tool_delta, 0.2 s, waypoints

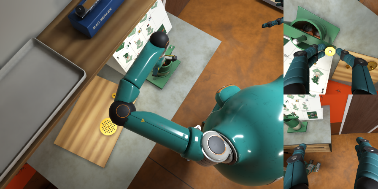R 565 735 603, -59 71 39, 56 0 83, 126, tips 0 -75 146, 12 74 147, -12 74 147. L 59 888 414, 1 100 -2, -18 -1 -98, 28, tips 0 22 145, 12 -21 146, -12 -23 146. Base. Camera 1048, -1 95 30, 100 1 0

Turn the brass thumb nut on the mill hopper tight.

R500500500501500499500t500500500i500500500m500500500 L501499500499500437505t500503500i500498500m500498500 B500500500
